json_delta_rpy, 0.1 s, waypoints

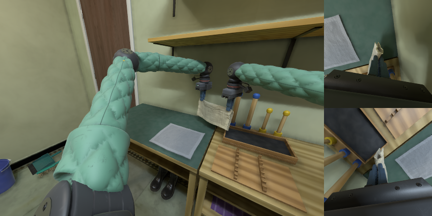R 805 363 195, 5 1 -100, -99 14 -5, 4. L 836 566 196, 4 1 -100, 99 -14 4, 4. Base. Camera 118 84 452, 55 75 -37, 80 -59 0

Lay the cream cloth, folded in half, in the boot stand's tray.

{"right": {"position": {"x": 35.7, "y": -41.9, "z": 1.0}, "rotation": {"roll": 0.1, "pitch": -5.8, "yaw": 5.9}, "grip": 0.00}, "left": {"position": {"x": 10.6, "y": -42.9, "z": 8.6}, "rotation": {"roll": 0.0, "pitch": -6.0, "yaw": 5.6}, "grip": 0.01}, "base": {"forward": 0.1, "left": -0.2, "turn_left": 0.0}}
